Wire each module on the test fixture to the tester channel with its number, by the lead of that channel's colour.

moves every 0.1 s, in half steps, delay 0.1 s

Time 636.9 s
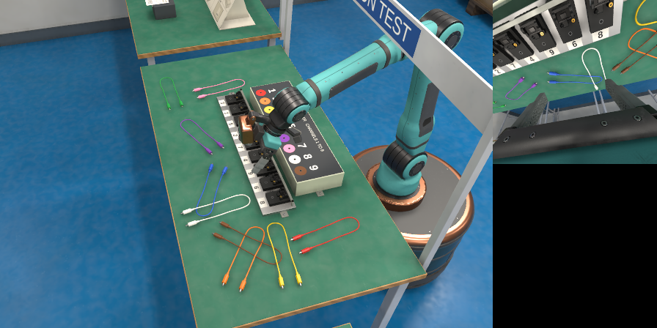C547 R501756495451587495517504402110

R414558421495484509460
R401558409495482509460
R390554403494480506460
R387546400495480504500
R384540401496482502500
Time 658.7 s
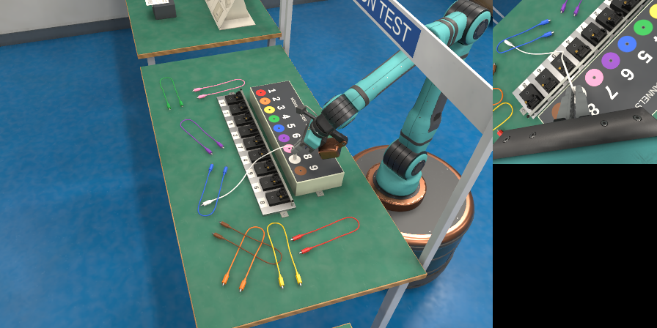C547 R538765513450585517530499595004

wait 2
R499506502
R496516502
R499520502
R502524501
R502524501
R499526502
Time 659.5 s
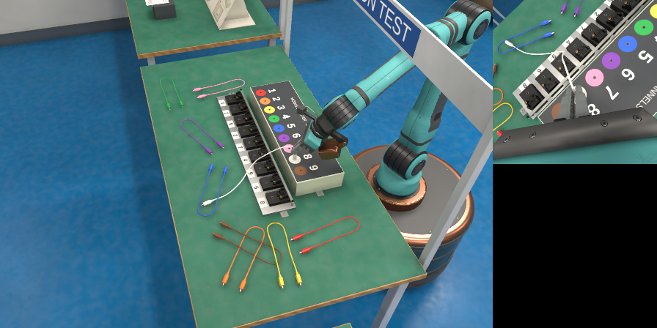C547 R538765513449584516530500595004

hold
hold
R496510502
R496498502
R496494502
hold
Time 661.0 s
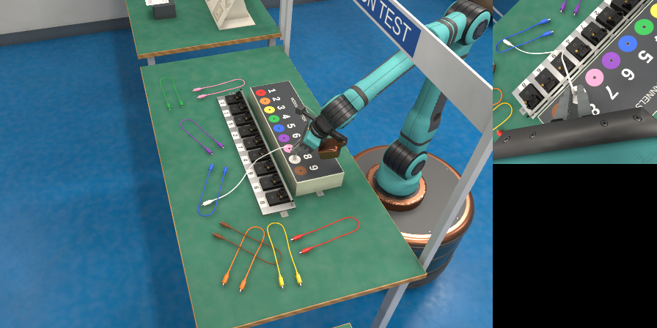C547 R537765513450585517530499595021

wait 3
R510480499499500502500
R518462497
R536430491499504502500
R546410485498510503500
R535410484495530509500
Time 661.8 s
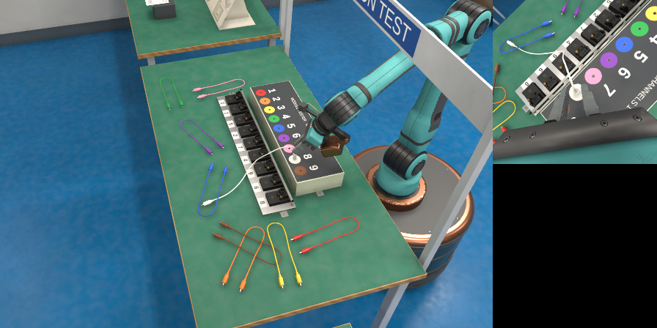C547 R540760512450585517531500595024

R513426487491552515500
R488448488487572522500
R471462490484584528500
R463472492482588534500
R457478493480588537500
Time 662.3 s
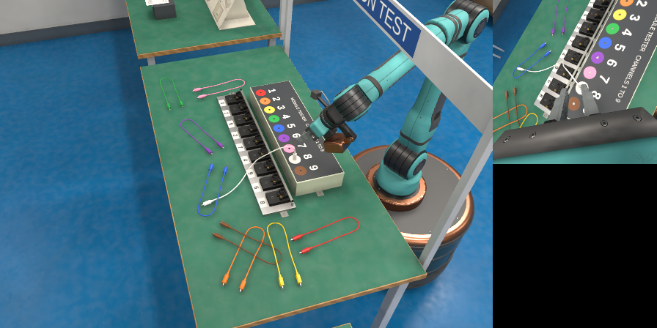C547 R542746509449581529561510578024

R454484496480586542500
R451488497478584545500
R450492498476582548500
R448494497477580551500
R447496499476580553500
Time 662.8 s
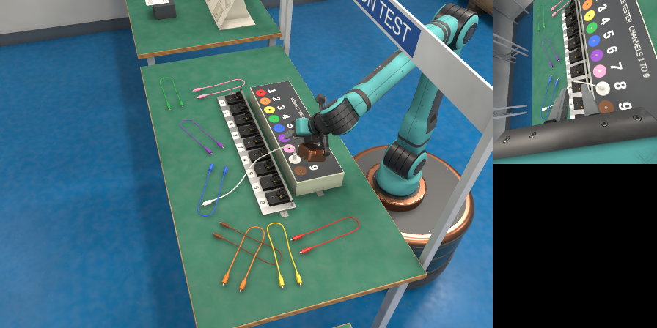C547 R532744508451573548587540528024

R445498498476578556500
R444500500475576557500
R442502500474574559500
R442504500472572560500
R441508502469572561500
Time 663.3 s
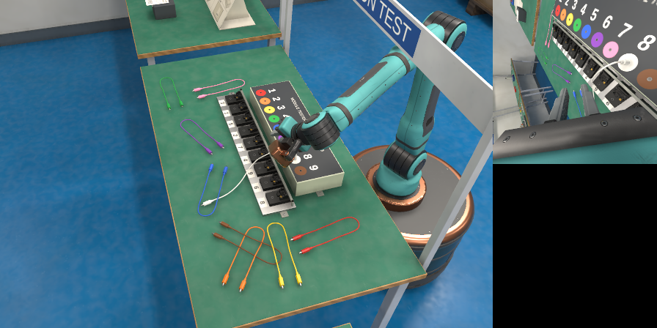C547 R521744507455564562566570475024

R442512503467572560500
R441514505465572559500
R441518505465572556500
R440522507463572555500
R441524505461572554500
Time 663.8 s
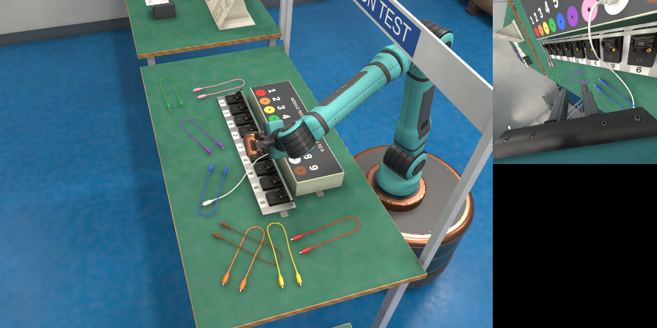C547 R509747508463563568512576437024

R442528508459574550500
R442530508458574547500
R444534509458576543500
R446538510459578541500
R447540511461582538500
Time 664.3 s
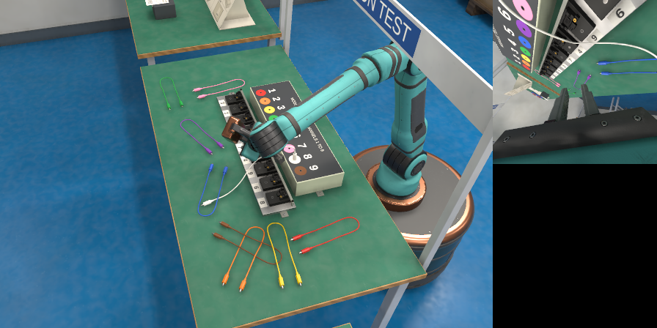C547 R497753509475571566453550428024

R450542510464584537500
R453544509466586533500
R457548510470588531500
R462550510472590528500
R464554509476590525500
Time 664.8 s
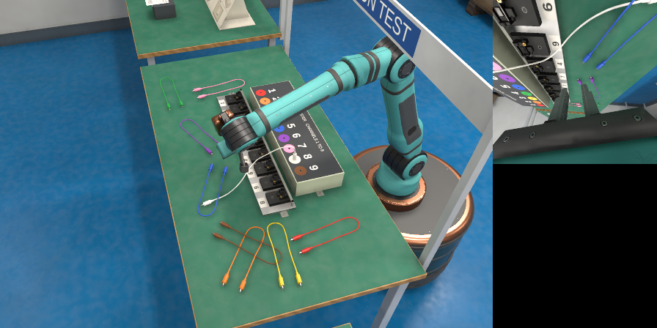C547 R486762510492583556410518461024

R469554509481588521500
R476550509485580517500
R482544508488568512500
R490530506492548509500
R494520506495530504500
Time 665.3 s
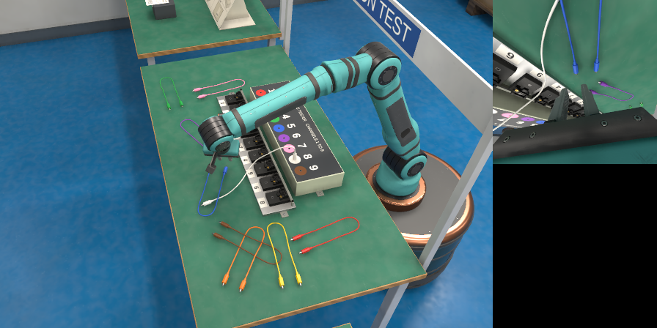C547 R480773511509589544401502516024

R498510503496518502500
R501506503497512501500
R501502503
hold
hold
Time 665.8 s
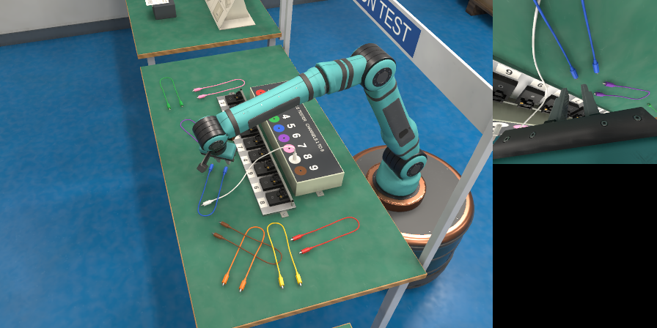C547 R479776512513591540405500531024

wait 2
R501500503504498500500
R501504503510496499500
R501512505518492497500
R502522508526488495500
R503534511533486492500
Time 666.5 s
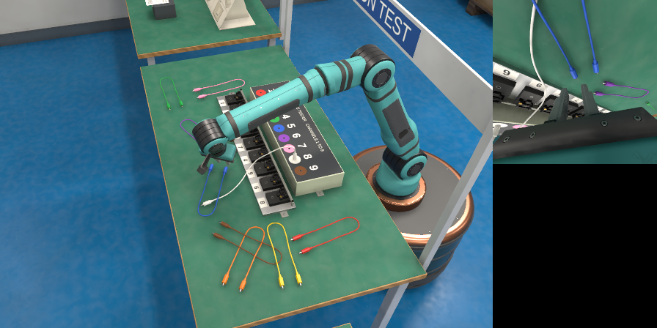C547 R479777512513589544405500530024

R503546511536486491500
R501552510531488491500
R501552505523492493500
R502540504514494496500
R502528504
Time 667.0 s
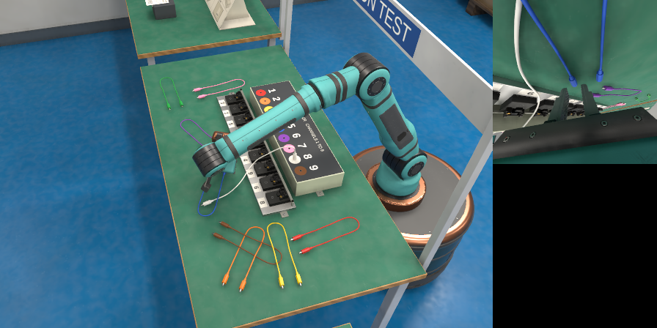C547 R479786514514577563402500521024

R502514504
hold
hold
hold
R501498503500500500476
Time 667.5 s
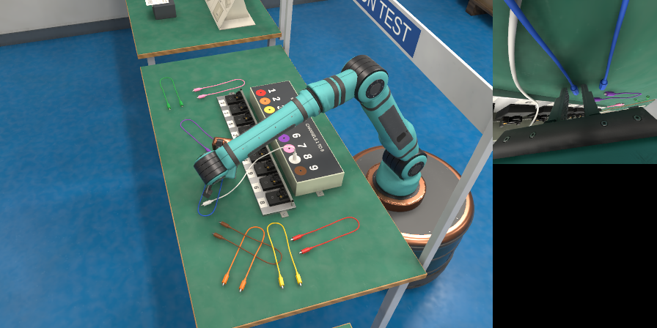C547 R479790514513575565402500520024

hold
hold
hold
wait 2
R502482501
R500464500499498497500
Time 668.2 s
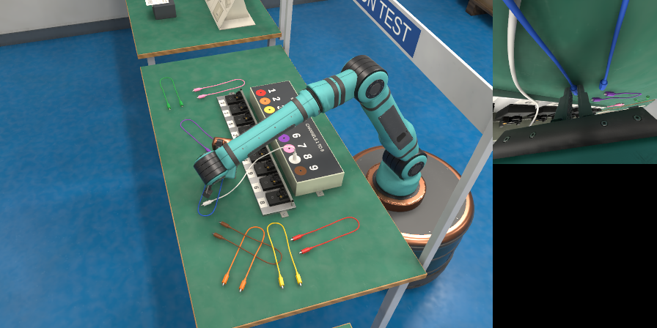C547 R479790514513575565402500520011

R497426498497494494500
R494394494494486487500
R487366490488476477500
R482352487483466469500
R478358494481458461500
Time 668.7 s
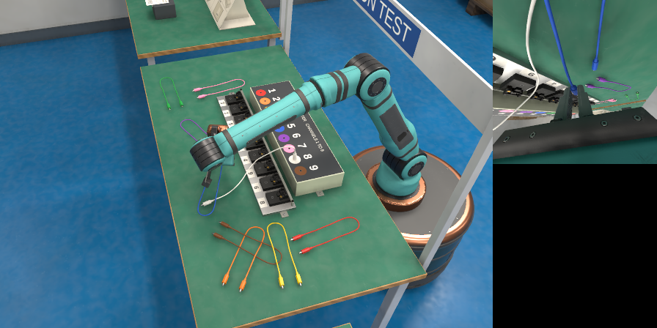C547 R478773513514576563401509511011

R479376504479452457500
R482404522477450456500
R485430540475448455500
R490456559475446455500
R494474573474446457500
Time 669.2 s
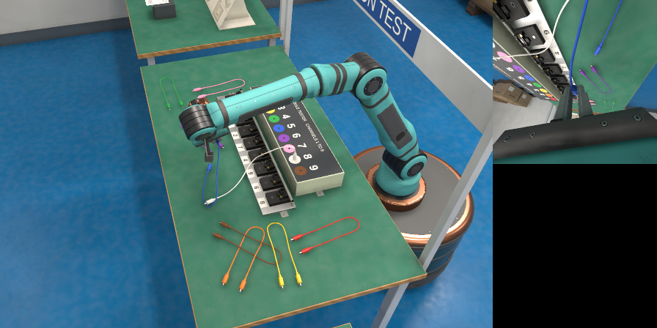C547 R474752515517581556410537476011

R498488582474446457500
R501496589473446459500
R502498592473446459500
R504500595472446460500
R505500594471446459500
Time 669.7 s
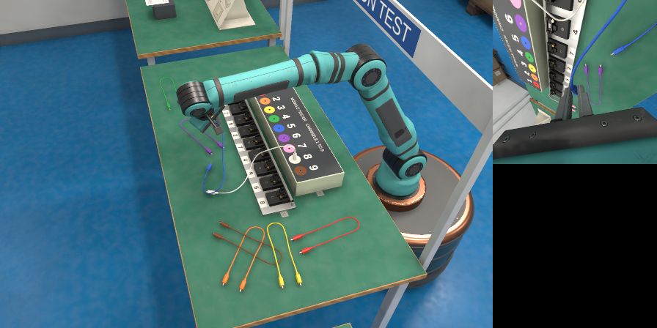C547 R473750532522584549440551438011

R507498595471446459500
R511496595470446461500
R513498596470444461500
R515502593469446463500
R517508589467446462500
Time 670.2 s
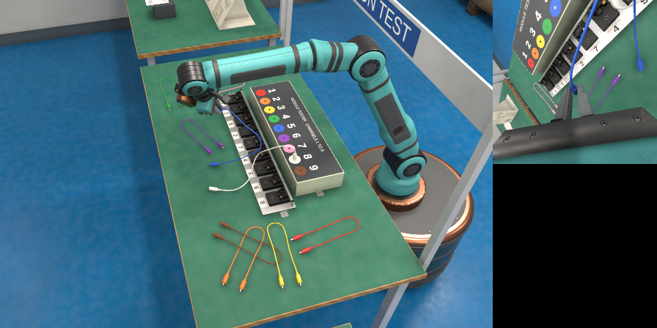C547 R475750551529587541483546413011

R519518581468448460500
R523528574466450459500
R527540567466452459500
R530548560466454459500
R530552548469460463500
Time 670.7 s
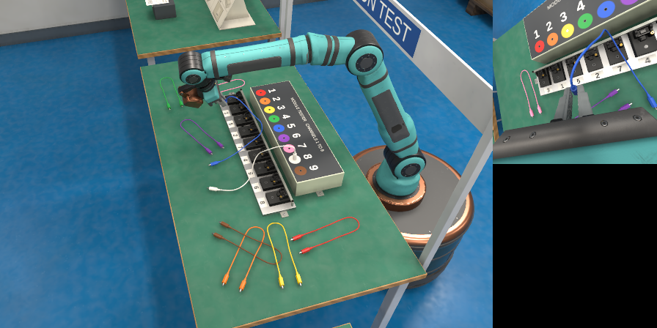C547 R479756566541585533526524406011

R527550537473468468500
R521538524479478476500
R514524515487486483500
R509512508492492490500
R507506504497494494500
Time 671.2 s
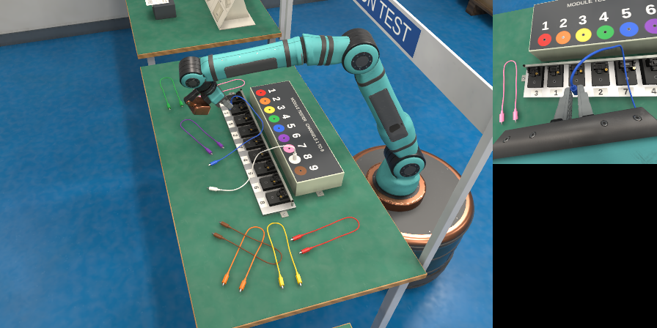C547 R483764573551581528546502411011

hold
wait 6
R501498498
hold
hold
R526498511
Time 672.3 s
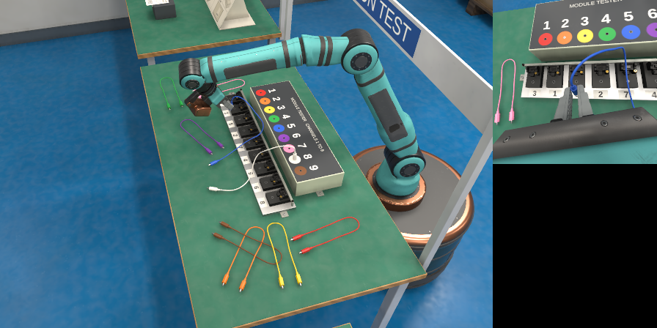C547 R483765573552581528547500412011

R547500523
R555510528499500502500
R548522524
R529544515
R515558506
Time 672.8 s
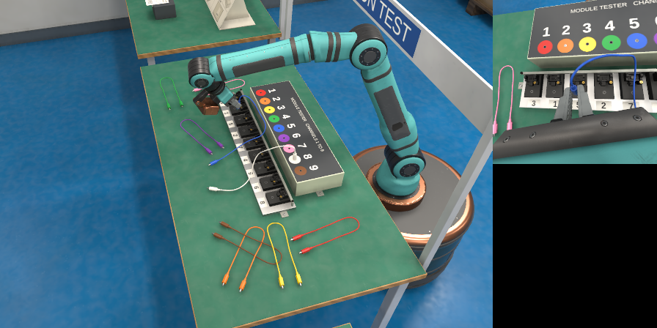C547 R491768577552581528547500412011

R506556501
R504548500
R503534499
R503526499
R495518497
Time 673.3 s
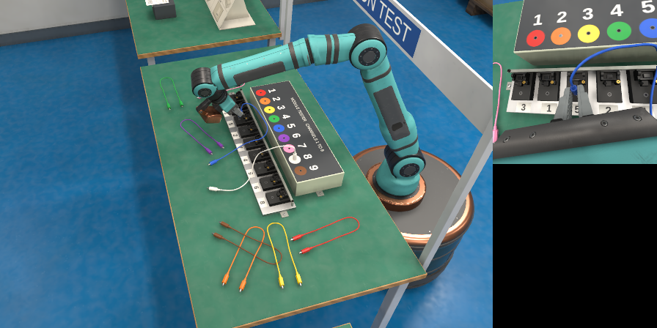C547 R492778577552581528547500412011

R490510494
R488508493
R490512494
R493516496
R498520496
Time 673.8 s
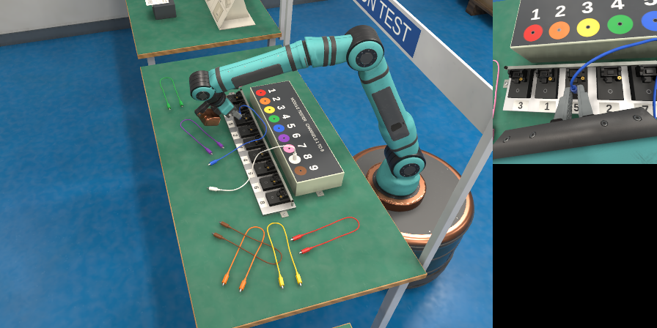C547 R491780577553580528547500412011

R499520497
hold
hold
R501502498
R500494500
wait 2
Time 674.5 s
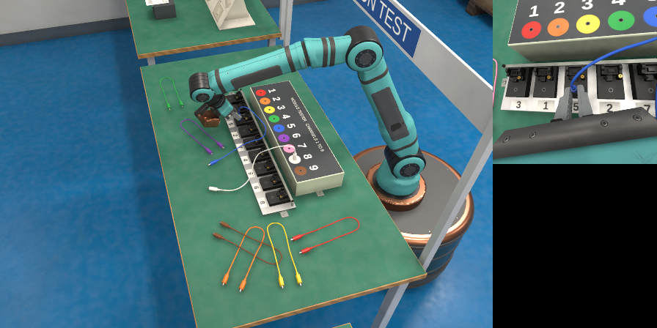C547 R490781577553580528547500412011

R501492498499500502500
hold
hold
hold
R503496499
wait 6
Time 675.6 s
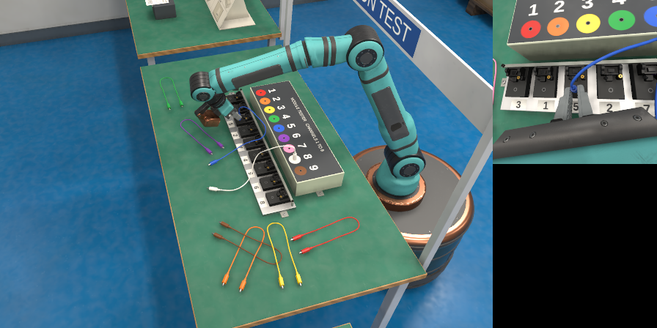C547 R490781577552581528547500412011

hold
R503498499500500500512
hold
hold
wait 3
R491482495
